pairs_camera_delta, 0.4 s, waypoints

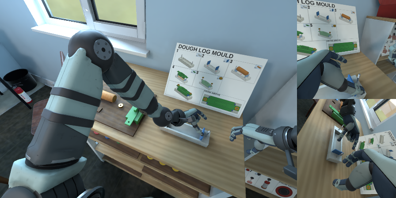R 320 157 457, 0 68 74, -56 -61 56, 44, tips 12 11 104, 20 67 105, 5 67 105, -9 34 56. L 225 107 546, 73 65 20, -42 66 -62, 49, tips 13 3 105, 12 -80 106, 5 -37 56, -9 -36 49. Base. Head 24 47. Camera 1400, 0 -68 -73

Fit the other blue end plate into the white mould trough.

R: position x=-1 y=-1 z=+1 rotation rx=+0.0 ry=+0.0 rz=+0.0 thumb thumb_x=+0 thumb_y=+0 thumb_z=+0 index index_x=+0 index_y=+0 index_z=+0 middle middle_x=+0 middle_y=+0 middle_z=+0 ring ring_x=+0 ring_y=+1 ring_z=+0 | L: position x=-115 y=-33 z=+18 rotation rx=+19.4 ry=+4.8 rz=+15.4 grip=+12 thumb thumb_x=+0 thumb_y=+8 thumb_z=-2 index index_x=+1 index_y=-9 index_z=-2 middle middle_x=+0 middle_y=+1 middle_z=+6 ring ring_x=+0 ring_y=+2 ring_z=+6 | base forward=+0 left=+0 turn_left=+0.0
